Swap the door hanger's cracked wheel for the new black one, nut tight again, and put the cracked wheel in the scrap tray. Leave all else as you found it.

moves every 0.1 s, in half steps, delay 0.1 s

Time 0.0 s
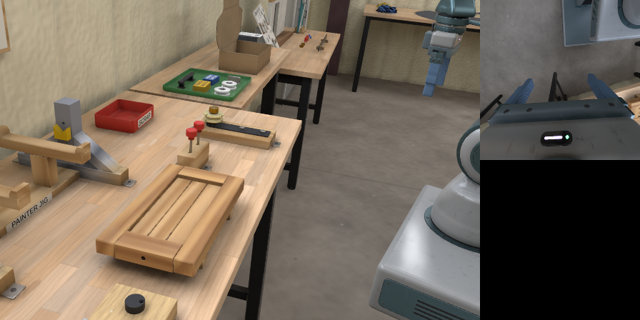C525 R615567509501600500447500415110e629474429

hold
B505500502
B518500506
B534500512
B542501516
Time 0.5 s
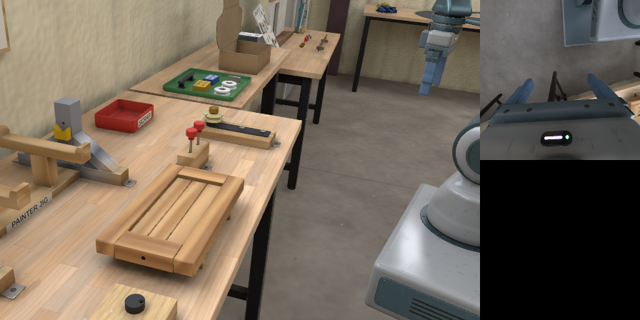C525 R609567512500600500448500414110e624474432

B537501515
B521500508
B512500507
B517500520
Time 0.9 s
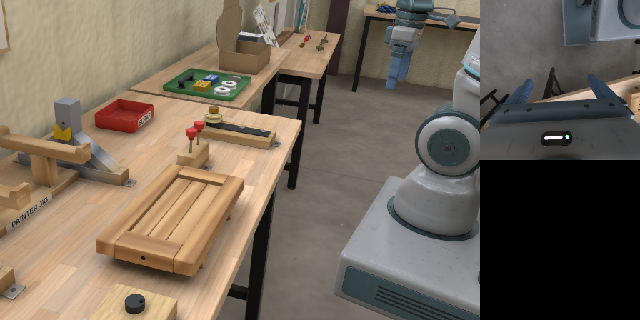C525 R596567517501600500451500413110e614474438

B533501540
B547503557
R493502502 B555503565
B555503564
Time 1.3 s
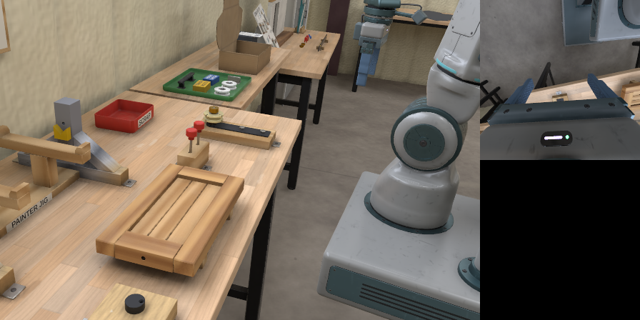C525 R565567522500600500466500406110e598474445

B548503554
B535502541
B518501520
R506498498
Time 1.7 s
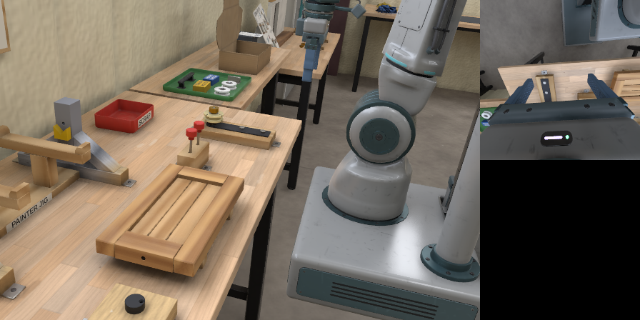C525 R544567522501600500476500403110e583474450

R507498500
hold
hold
hold
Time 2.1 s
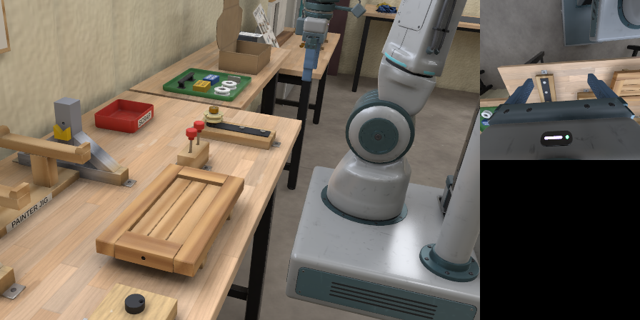C525 R545567522501600500475500403110e584474450

hold
R489506508500526500460 B500500500
R475512520500554500460
R459520531500582500460
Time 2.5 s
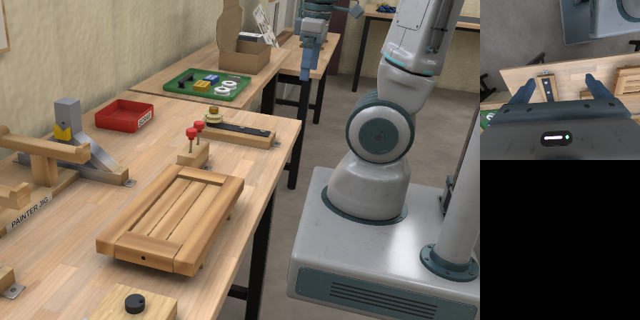C525 R542569525501600500453500412070e579473452

R449524538500598500475
R442528543500608500500
R437532549501610502500
R435534550501610502500
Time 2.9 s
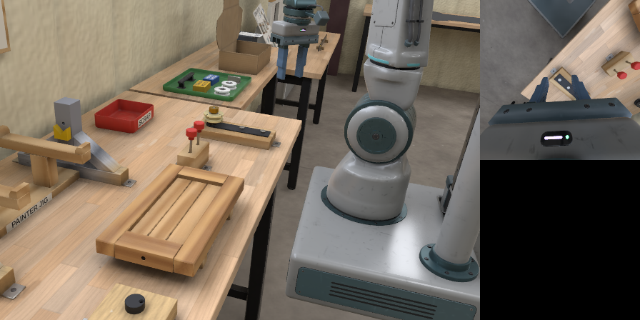C525 R530575534500600500405500469046e559474459

R433532551501608502500
R433532551500608500500e393532538
R435532550500608500500e393538536
R435532550501608502500e396544533
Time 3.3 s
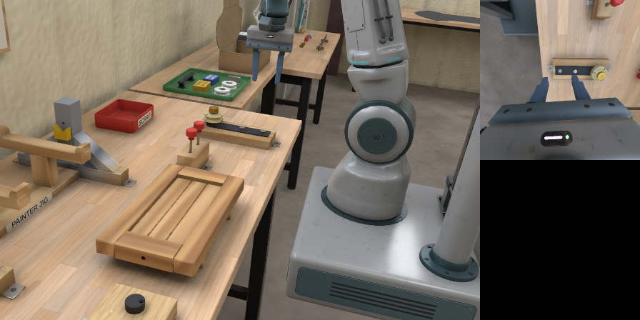C525 R517582544501600499410501544046e538480468

R435532550501610502500
R435532550501610502500
R433534551500608500500
R435532550501608502500
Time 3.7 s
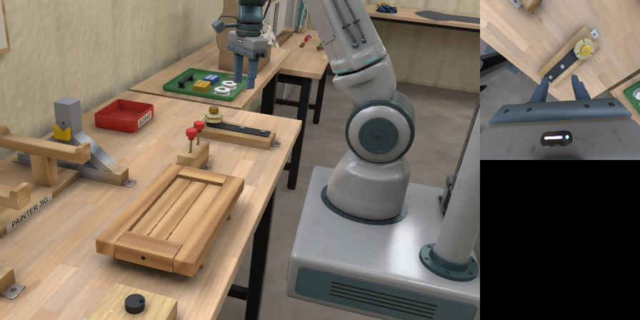C525 R505588553501600500457501590046e518492474

R437532549501610502500
R445528543501610502500
R452524536500606500500
R463518528500592500500
